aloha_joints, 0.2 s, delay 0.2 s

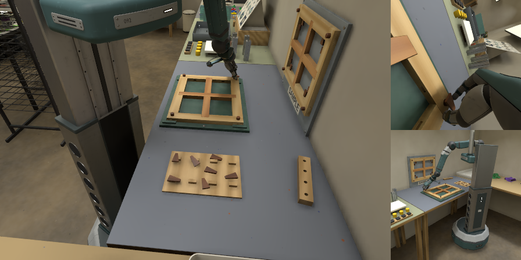R joints -86 88 71 -25 -42, 114 642 850, 42 23 -88, -48 88 1, 16, tips 15 24 125, 16 67 126, 6 43 74. Torso joints 900. Base. Camera 586 -389 1366, -45 65 -62, 82 58 1
[-1.505, 1.535, 1.244, -0.436, -0.731, 0.17, 0.015, 0.024, 0.125, 0.016, 0.067, 0.126, 0.006, 0.043, 0.074, 0.900, 0.000, 0.000, 0.000]

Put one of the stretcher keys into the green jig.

[-1.505, 1.537, 1.241, -0.434, -0.731, 0.06, 0.015, 0.032, 0.125, 0.016, 0.060, 0.126, 0.006, 0.043, 0.075, 0.900, 0.000, 0.000, 0.000]
